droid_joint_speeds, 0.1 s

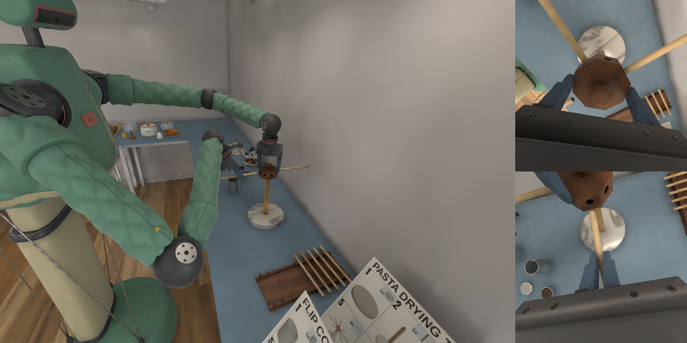R joints 50 34 -66 125 31 -96 -113, 680 -33 280, 53 6 -84, 12 -99 0, 9. L joints 80 24 -88 90 81 -88 118, 818 -16 294, 0 0 -100, 79 -62 0, 83. Torso joints 870. Base. Camera 534 -930 789, 22 85 -48, 97 -23 3

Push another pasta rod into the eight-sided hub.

[0.00, 0.00, 0.00, 0.00, 0.00, 0.00, 0.00, 1.00, 0.00, 0.00, 0.00, 0.00, 0.00, 0.00, 0.00, 0.33, 0.000, 0.000, 0.000, 0.00]
